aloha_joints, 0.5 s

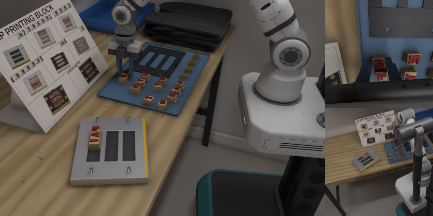R joints 8 36 104 0 41 -89, 586 -77 28, 0 0 -100, -99 16 0, 32. Torso joints 434. Camera 397 988 655, 4 -81 -59, -100 -8 5
[0.144, 0.620, 1.815, -0.003, 0.708, -1.553, 0.29, 0.434]

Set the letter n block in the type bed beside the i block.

[0.144, 0.624, 1.816, -0.004, 0.703, -1.552, 0.17, 0.434]
